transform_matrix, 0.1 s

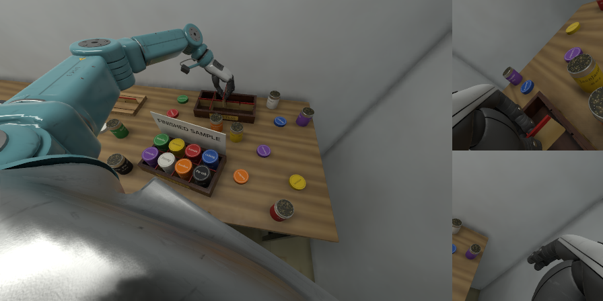R 452 -138 455, 0 0 -100, 100 0 0, 96, tips 15 -12 123, 21 106 124, 4 106 125. L 589 328 103, 5 -6 -100, -32 95 -7, 0, tips 15 -41 124, 21 -54 125, 4 -53 125. Base. Head 31 57. Camera 128 36 509, 47 29 -84, 52 -85 0
right matrix: 0.000 1.000 -0.002 0.452 1.000 0.000 0.000 -0.138 0.000 -0.002 -1.000 0.455; gripper: 0.096; thumb: 0.015 -0.012 0.123; index: 0.021 0.106 0.124; middle: 0.004 0.106 0.125
left matrix: -0.947 -0.317 0.052 0.589 -0.320 0.946 -0.059 0.328 -0.031 -0.073 -0.997 0.103; gripper: 0.000; thumb: 0.015 -0.041 0.124; index: 0.021 -0.054 0.125; middle: 0.004 -0.053 0.125
base: 0.000 0.000 0.000
head: 0.549 0.993

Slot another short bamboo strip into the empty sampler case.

right matrix: 0.000 1.000 -0.002 0.452 1.000 0.000 0.000 -0.137 0.000 -0.002 -1.000 0.455
left matrix: -0.946 -0.320 0.053 0.590 -0.323 0.945 -0.059 0.325 -0.031 -0.073 -0.997 0.094; thumb: 0.016 -0.054 0.119; index: 0.020 -0.046 0.123; middle: 0.004 -0.048 0.123
head: 0.551 0.991
